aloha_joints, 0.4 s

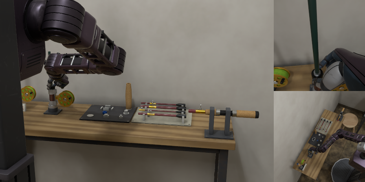R joints 60 9 -90 85 12 -57 127, 543 161 108, 17 64 -75, 96 -28 -1, 10, tips 10 24 103, 14 57 105, 6 38 52, -9 36 47, -18 35 43. Torso joints 728. Base. Camera -802 -627 537, 91 29 -28, 30 -95 0
[1.055, 0.152, -1.575, 1.486, 0.207, -0.990, 2.221, 0.13, 0.010, 0.024, 0.103, 0.014, 0.057, 0.105, 0.006, 0.038, 0.052, -0.009, 0.036, 0.047, -0.018, 0.035, 0.043, 0.728, 0.000, 0.000, 0.000]

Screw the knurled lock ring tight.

[1.054, 0.155, -1.576, 1.490, 0.201, -0.995, 2.223, 0.23, 0.010, 0.017, 0.103, 0.013, 0.063, 0.105, 0.006, 0.038, 0.053, -0.009, 0.035, 0.048, -0.018, 0.035, 0.043, 0.728, 0.000, 0.000, 0.000]
